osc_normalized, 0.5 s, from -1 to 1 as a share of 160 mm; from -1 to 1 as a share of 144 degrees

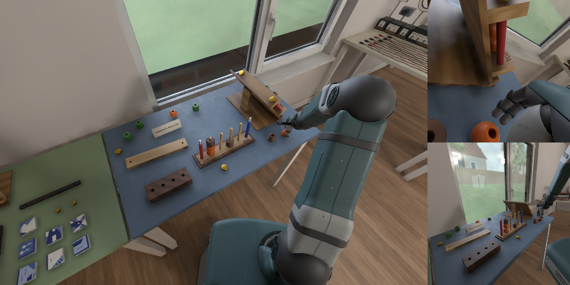R 640 -114 822, 0 0 -100, 97 -22 0, 53, tips 15 13 124, 24 81 126, 6 81 125. Base. Camera 13 183 1530, 58 8 -81, 13 -99 0

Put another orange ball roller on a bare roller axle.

[0.003, 0.000, -0.079, 0.000, 0.000, 0.000, -0.05, 0.000, 0.026, 0.000, 0.000, -0.015, 0.000, 0.000, -0.021, 0.000, 0.000, 0.000, 0.000]
